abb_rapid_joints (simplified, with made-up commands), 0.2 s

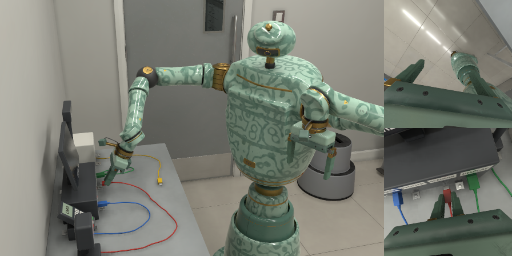R joints 104 39 -125 88 -137 66 -104, 614 -314 52, 43 -24 -87, -49 -87 0, 17. L joints 138 79 -103 125 162 -136 99, 347 358 304, 0 0 -100, 0 -100 0, 110. Torso joints 310. Camera 1269 852 886, -62 -66 -42, -73 68 1
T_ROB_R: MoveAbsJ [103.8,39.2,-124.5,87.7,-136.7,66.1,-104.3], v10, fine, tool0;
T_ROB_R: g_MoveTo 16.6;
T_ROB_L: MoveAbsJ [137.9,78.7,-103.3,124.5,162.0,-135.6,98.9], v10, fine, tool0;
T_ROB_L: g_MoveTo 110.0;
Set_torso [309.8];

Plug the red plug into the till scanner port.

T_ROB_R: MoveAbsJ [103.5,39.0,-124.2,86.0,-135.7,65.4,-105.5], v40, fine, tool0;
T_ROB_R: g_MoveTo 0.0;
